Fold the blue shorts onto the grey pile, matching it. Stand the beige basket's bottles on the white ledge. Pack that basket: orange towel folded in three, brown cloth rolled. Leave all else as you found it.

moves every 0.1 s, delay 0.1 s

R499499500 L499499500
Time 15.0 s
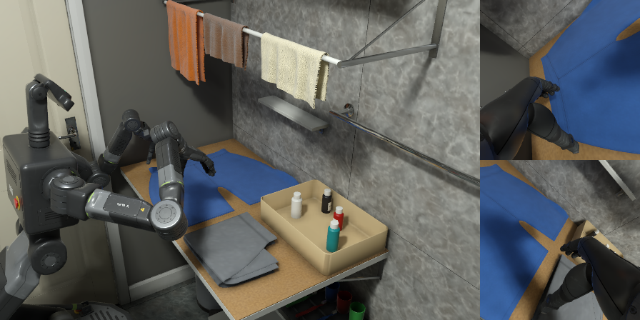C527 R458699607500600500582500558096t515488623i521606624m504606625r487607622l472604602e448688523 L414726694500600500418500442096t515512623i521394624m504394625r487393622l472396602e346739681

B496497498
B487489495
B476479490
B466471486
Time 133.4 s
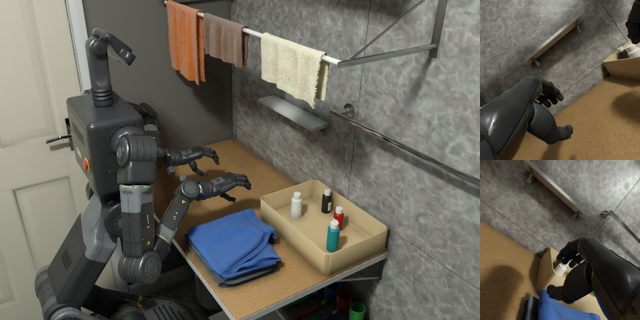C527 R497718609557574536563433539051t515514624i521580626m504580625r487580622l472582609e426720511 L469719656562574525431567473050t515486624i521421625m504420625r487420622l473418609e396686711

R509497473501492499500
R509497474501491499500
R510497475501491499500t500499500l500502499
R511498475500491499500
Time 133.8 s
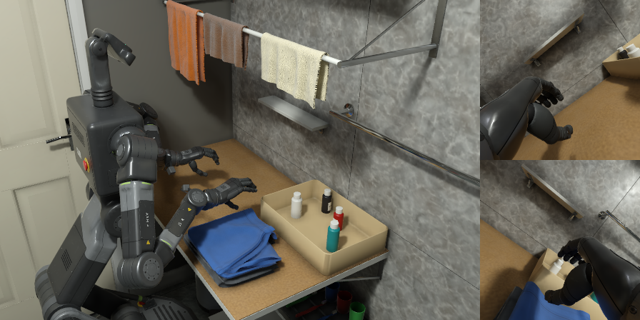C527 R501717598554572544556431545069t515504624i521589626m504589625r487590622l473589609e431708494 L469718656562574525431567473050t515486624i521421625m504420625r487420622l473418609e396686711

R512499474500491499500
R513499474501490499500l500500501
R513499475501489499500l500498501
R513499476501489499500l500499500
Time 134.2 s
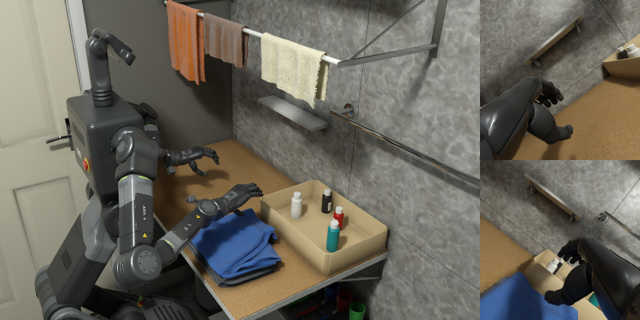C527 R506716587548571552549430552070t515504624i521589626m504589625r487590622l472592608e433694482 L469718656562574525431567473050t515486624i521421625m504420625r487420622l473418609e396686711

R514500476501488499500l500501500
R516501477502486499500
R518501478502484499500
R520502479503483499500e519494500
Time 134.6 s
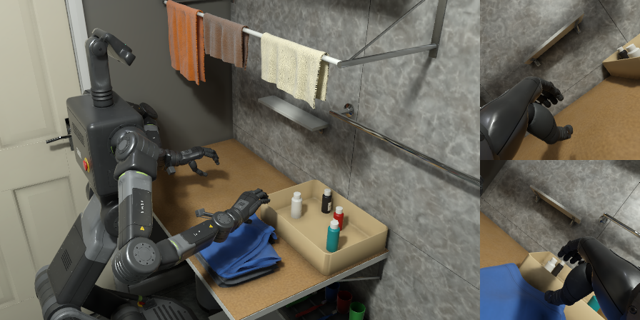C527 R512716576537569562536427559070t515504624i521589626m504589625r487590622l473590609e437684477 L469718656562574525431567473050t515486624i521421625m504420625r487420622l473418609e396686711

R521503481503483499500e523499504
R522505483502484499500
R521506485502484499500
R519506487502484500500
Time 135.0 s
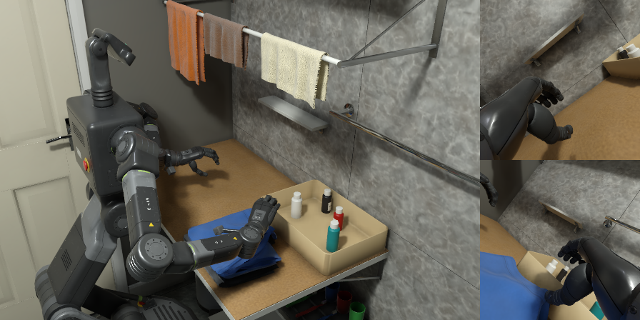C527 R519718569524566571521425562070t515504624i521589626m504589625r487590622l473591609e444683478 L469718656562574525431567473050t515486624i521421625m504420625r487420622l473418609e396686711

R517507490502485500500
R515507493502486499500
R511508496502487499500
R508509500501489500500
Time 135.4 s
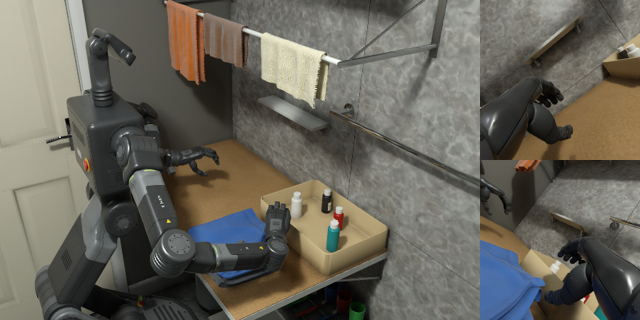C527 R527721564507563578505422563070t515504624i521589626m504589625r487590622l473591609e460686486 L469718656562574525431567473050t515486624i521421625m504420625r487420622l473418609e396686711

R504510505501492500500
R499513510
R495516514
R496510510
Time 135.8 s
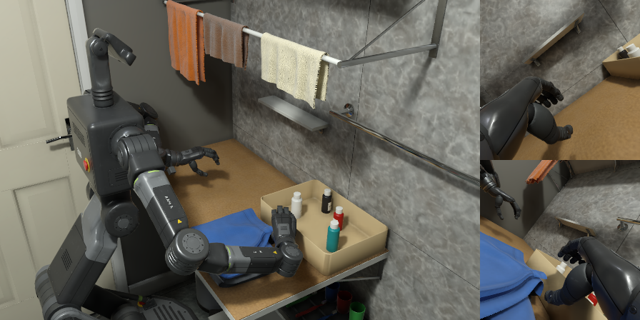C527 R528726566499562579499421562070t515504624i521589626m504589625r487590622l473591609e464690491 L470719656562574525431567473050t515486624i521421625m504420625r487420622l473418609e396686711

hold
R500499501
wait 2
R499499501
hold
R498500504
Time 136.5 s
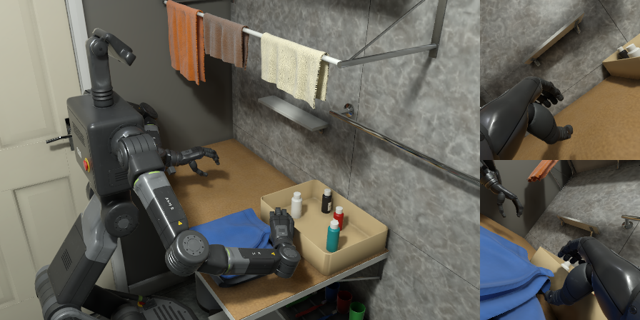C527 R527728568499562579500421562070t515504624i521589626m504589625r487590622l473591609e464692492 L469718656562574525431567473050t515486624i521421625m504420625r487420622l473418609e396686711

R497502507
R496503510
R496501510
R496500511
